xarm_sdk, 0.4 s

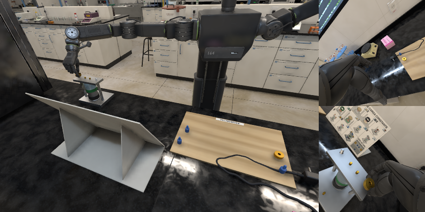R 256 -767 1063, 1 1 -100, 100 -2 1, 10, tips 2 22 105, 23 52 106, 5 38 58, -9 34 52, -18 34 47. L 444 290 1239, 0 0 -100, -100 0 0, 81, tips 13 10 103, 18 -89 104, 3 -90 105, -11 -90 102, -24 -88 86. Base. Camera 993 -233 1424, -79 -11 -60, -11 99 -5
right.set_servo_cartesian([256.1, -767.2, 1062.9, 179.5, -0.7, 88.9])
right.set_gripper_position(109)
right.move_thumb(1.5, 21.8, 105.0)
right.move_index(23.2, 51.8, 106.1)
right.move_middle(5.5, 37.7, 58.3)
right.move_ring(-8.5, 34.4, 51.6)
right.move_little(-17.8, 33.8, 47.1)
left.set_servo_cartesian([443.5, 289.9, 1238.7, 179.9, 0.0, -89.9])
left.set_gripper_position(850)
left.move_thumb(12.6, 10.3, 103.3)
left.move_index(17.7, -89.0, 104.3)
left.move_middle(3.4, -89.5, 105.3)
left.move_ring(-10.6, -90.1, 102.1)
left.move_little(-23.7, -87.9, 85.7)
base.move(0.0, 0.0, 0.0)

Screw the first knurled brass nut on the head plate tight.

right.set_servo_cartesian([255.9, -767.4, 1062.8, 179.5, -0.7, 88.8])
right.set_gripper_position(0)
right.move_thumb(14.7, 30.3, 102.9)
right.move_index(15.6, 43.3, 102.6)
right.move_middle(5.5, 37.6, 57.5)
right.move_ring(-8.6, 34.4, 50.9)
right.move_little(-18.1, 33.8, 46.4)
left.set_servo_cartesian([443.4, 289.8, 1238.7, 179.9, 0.0, -89.9])
base.move(0.0, 0.1, 0.0)
